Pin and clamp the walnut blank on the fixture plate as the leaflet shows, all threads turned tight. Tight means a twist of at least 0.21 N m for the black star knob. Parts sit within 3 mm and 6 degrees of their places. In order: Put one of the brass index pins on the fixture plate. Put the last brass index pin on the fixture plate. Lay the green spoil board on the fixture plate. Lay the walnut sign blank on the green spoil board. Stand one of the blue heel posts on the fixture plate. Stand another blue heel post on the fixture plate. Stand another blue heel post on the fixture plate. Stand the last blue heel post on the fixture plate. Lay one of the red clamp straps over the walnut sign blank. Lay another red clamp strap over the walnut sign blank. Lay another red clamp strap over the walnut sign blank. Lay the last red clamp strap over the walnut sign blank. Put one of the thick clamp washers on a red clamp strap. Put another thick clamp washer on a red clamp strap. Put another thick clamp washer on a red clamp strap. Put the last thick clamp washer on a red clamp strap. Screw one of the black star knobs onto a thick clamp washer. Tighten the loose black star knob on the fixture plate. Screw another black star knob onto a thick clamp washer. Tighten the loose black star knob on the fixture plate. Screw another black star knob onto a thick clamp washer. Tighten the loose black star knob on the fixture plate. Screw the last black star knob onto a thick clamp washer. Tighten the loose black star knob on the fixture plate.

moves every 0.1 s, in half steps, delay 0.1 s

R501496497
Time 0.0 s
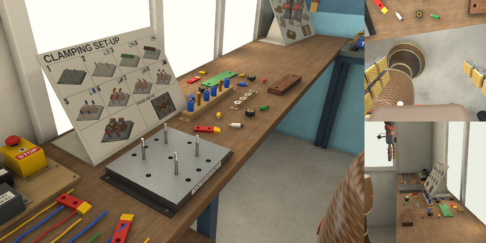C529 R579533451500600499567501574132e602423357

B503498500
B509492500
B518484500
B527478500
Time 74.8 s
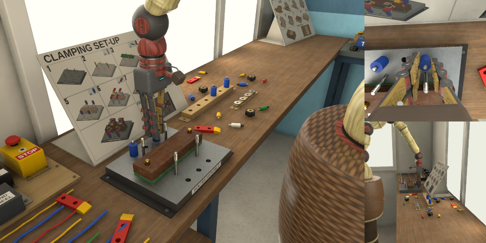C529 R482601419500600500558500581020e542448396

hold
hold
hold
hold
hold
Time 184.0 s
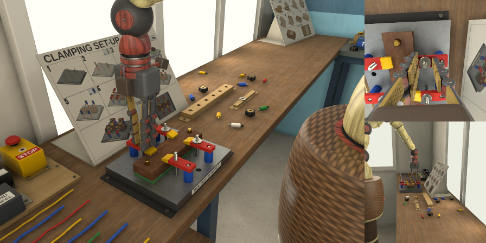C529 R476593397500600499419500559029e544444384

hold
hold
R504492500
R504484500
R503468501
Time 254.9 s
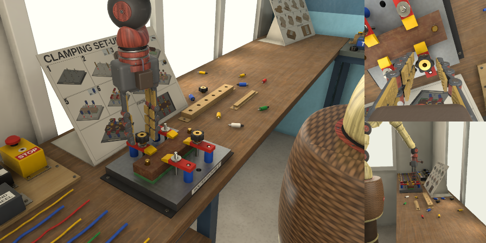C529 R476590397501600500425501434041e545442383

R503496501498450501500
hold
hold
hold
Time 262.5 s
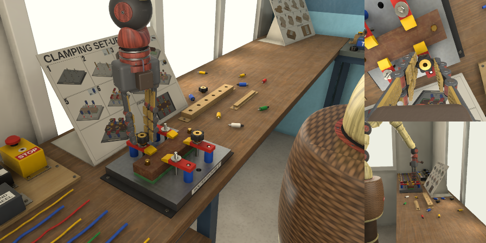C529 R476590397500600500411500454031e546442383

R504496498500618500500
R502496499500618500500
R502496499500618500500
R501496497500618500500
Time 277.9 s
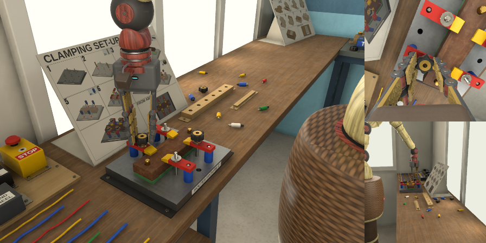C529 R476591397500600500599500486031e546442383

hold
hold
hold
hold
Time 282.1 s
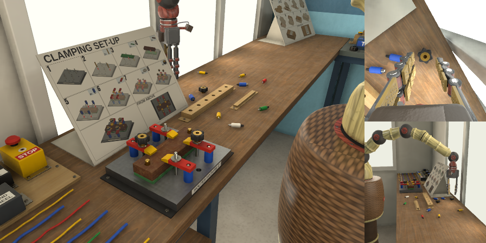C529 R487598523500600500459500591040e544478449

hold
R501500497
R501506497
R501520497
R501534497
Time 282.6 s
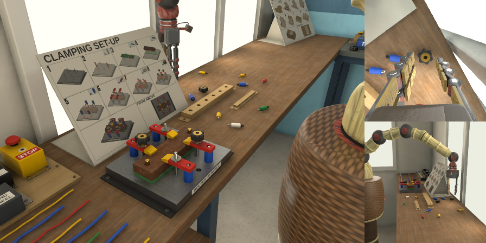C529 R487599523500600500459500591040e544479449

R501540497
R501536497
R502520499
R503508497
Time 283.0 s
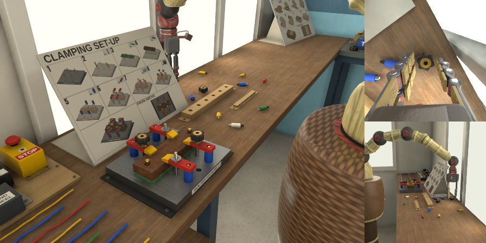C529 R487608523500600500459500591040e543484451

hold
R501498497
R500496500500500500481
hold
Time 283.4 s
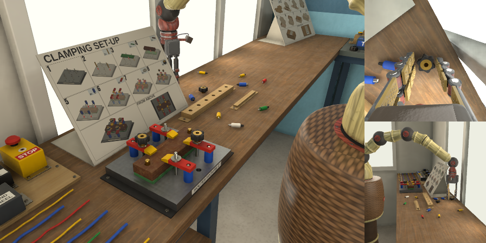C529 R487609523500600500459500591040e543484451

R501496497
hold
hold
R502496499
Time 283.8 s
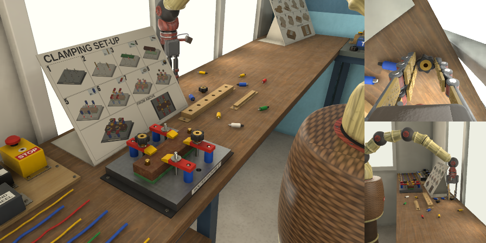C529 R487609523500600500459500591032e543484451

hold
hold
hold
R501496497
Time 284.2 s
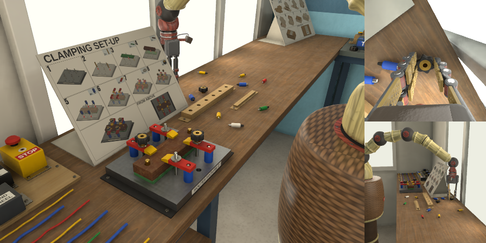C529 R487609523500600500459500591031e543484451

hold
hold
R501490497
R501482497
R503460497
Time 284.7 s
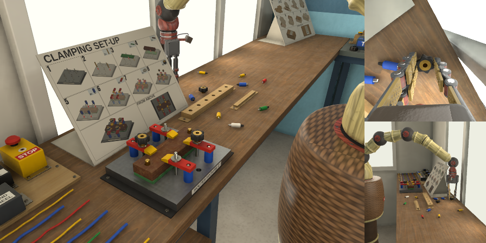C529 R487608523500600500459500591031e543484451

R505436496500498500500
R511408490500494500500
R522394481500490500500
R545396464500478500500
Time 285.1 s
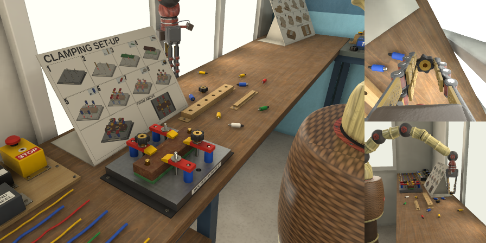C529 R489594522500600500456500590031e545476448

R565412446499468498500
R578446426499456498500
R577478409499444498500
R556498393497438499500
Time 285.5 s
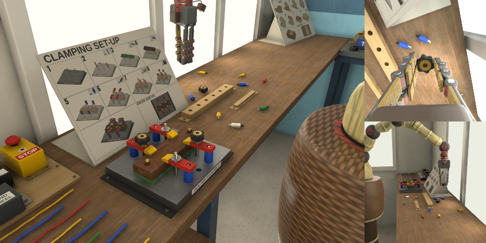C529 R505579508499600501430499571031e558453433

R529500381497434497500
R505500377498432496500
R490498379499432498500
R481498383499432498500
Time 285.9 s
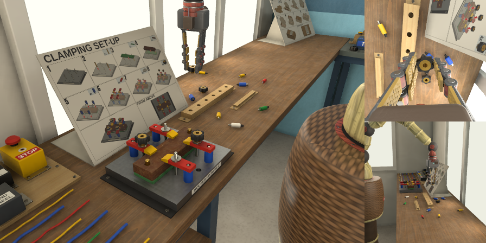C529 R508579483500600501405500530031e562444419

R477498387497432499500
R473498389497432499500
R469496391498434501500
R468498387498434501500
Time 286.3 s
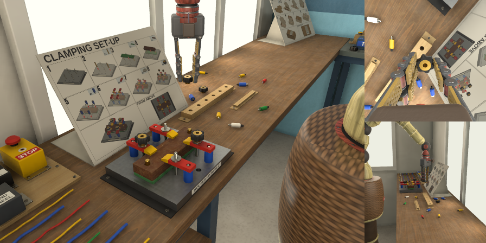C529 R502579459500600501402501481031e562439407

R466498384498434501500
R463498383498434501500
R463498381498438501500
R464500384497444499500
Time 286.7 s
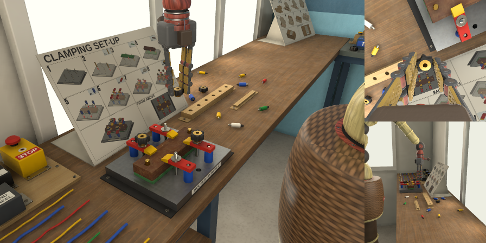C529 R496579437500600501419501442031e561437398

R468504392497452499500
R476514414496466502500
R483520440496478502500
R491518471
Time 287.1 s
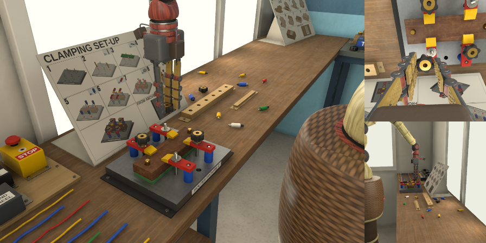C529 R490581417501600501440501420031e559436389

R496510491498496501500
R502504499
hold
hold
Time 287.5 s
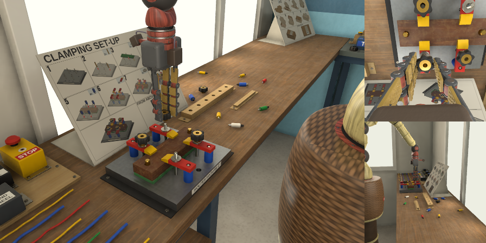C529 R489584414500600500443500418031e556437389

hold
hold
hold
R502498504
hold
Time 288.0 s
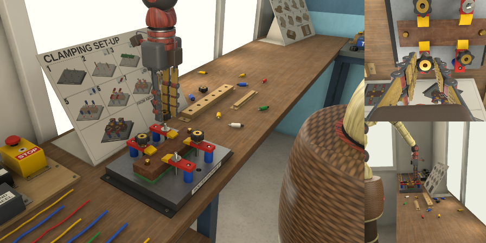C529 R489584414500600500443500418031e556437389

hold
hold
R504498500
R504504500
R503508503
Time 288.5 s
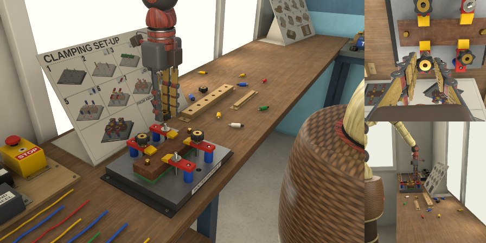C529 R489584415500600500443500418031e556437389

R503510501
R503508501
R504508498
R503506501
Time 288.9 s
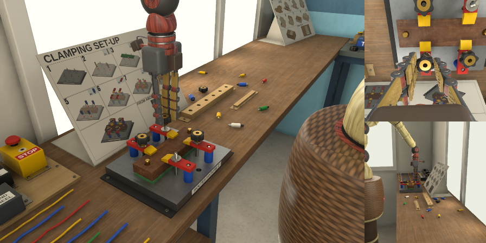C529 R489587415500600500443500418031e555439390

R503508501
R503508501
R503508501
R503504501
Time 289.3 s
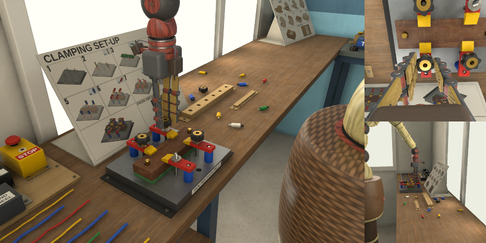C529 R489589415500600500443500418031e553440390

hold
hold
R501502502500534500500
R501502502500570500500
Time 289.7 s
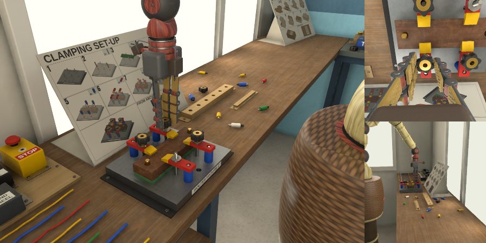C529 R489589415501600500436500423031e553440391

R501502502500596500500
R501502502500610500500
R501502502500618500500
R501502502500620500500
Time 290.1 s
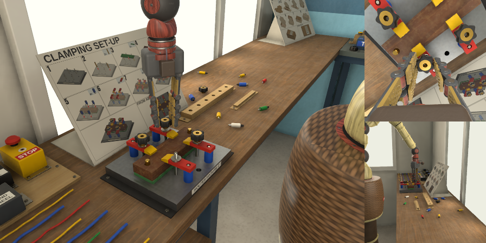C529 R489589415501600500401501489031e553440391

R501502502500620500500
R501502502500620500500
R501502502500620500500
R503502501500620500500
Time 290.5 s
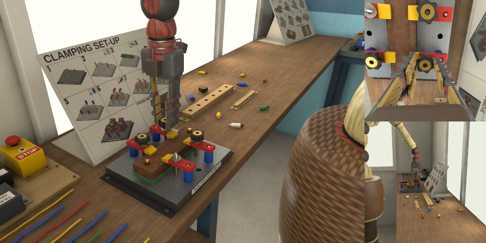C529 R489589415501600500420501560031e553440391

R503502501500618500500
R503502501500618500500
R503502501500620500500
R503502501500620500500
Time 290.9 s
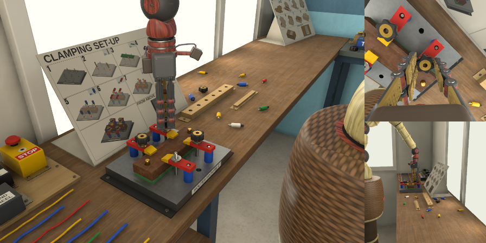C529 R489589415501600499494501600031e553440391

R503502501500620500500
R503502501500620500500
R503502501500620500500
R500502500500620500500
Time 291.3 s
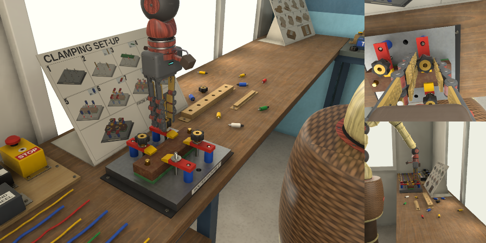C529 R489589415501600499579500561031e553440391

R500502500500620500500
R500502500501620502500
R500502500501620502500
R500502500500620500500
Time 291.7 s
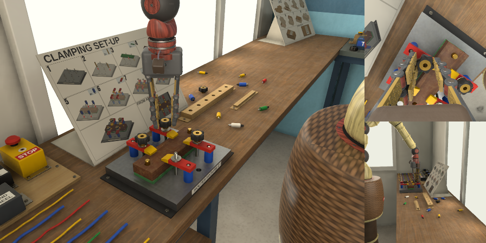C529 R489590415501600499599499489031e552440391

R501502502500620500500
R501502502501618502500
R501502502501618502500
R501502502500618500510
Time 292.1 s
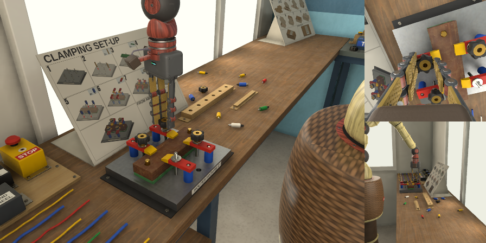C529 R489590415500600500557499418031e553440391

R501502502500606500500
R501502502501586502500
R501502502501552502500
R504498498500514500500
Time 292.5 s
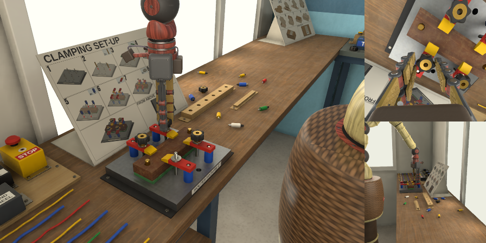C529 R489590415500600500490500400040e552440391

R505496497500470500500
R505496497500434500500
R504496500500406500500
R503496501500390500500
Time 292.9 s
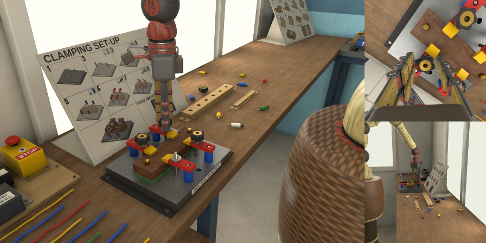C529 R489590415500600500519500402041e552440391

R503496501500384500500
R502496499500382500500
R502496499500382500500
R503498501500382500500
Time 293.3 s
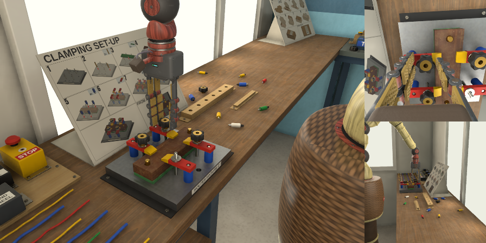C529 R489590415501600500591499460041e552440391

R503498501500382500500
R503498501500382500500
R503496501500382500500
R504496500500382500500
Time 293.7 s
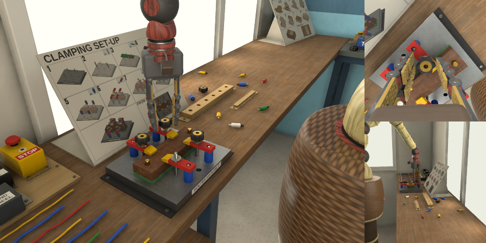C529 R489590415501600500594500534041e552440391

R504496498500382500500
R502496499500382500500
R503498501500382500500
R503498501500382500500
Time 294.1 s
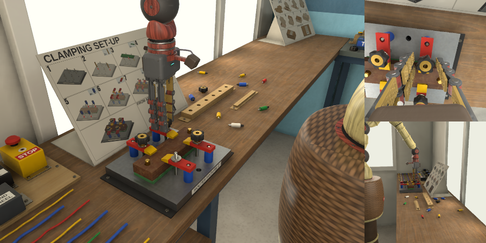C529 R489590415501600500535500594041e552440391

R504496500500382500500
R502496499500382500500
R502496499500384500500
R503498501500384500500
